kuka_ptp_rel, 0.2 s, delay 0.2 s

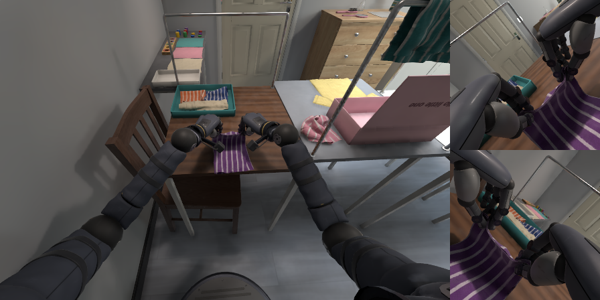R joints 27 17 -18 97 32 -51 -6, 655 -114 867, 43 23 -87, 77 40 49, 0, tips 16 40 125, 22 52 126, 4 49 126, -13 47 121, -28 49 110. L joints 38 13 -42 92 15 -48 21, 655 -14 869, 43 -23 -87, -77 41 -49, 0, tips 15 -42 123, 21 -56 125, 4 -53 125, -13 -49 122, -28 -51 109. Torso joints 637. Base. Head -4 48. Camera 129 -5 1347, 67 -5 -74, -7 -100 0

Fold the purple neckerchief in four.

R: PTP_REL {A1 -3.78, A2 1.10, A3 0.69, A4 3.72, A5 0.11, A6 1.92, A7 -0.01}
L: PTP_REL {A1 -3.56, A2 0.09, A3 0.25, A4 4.19, A5 -4.24, A6 -0.52, A7 1.67}
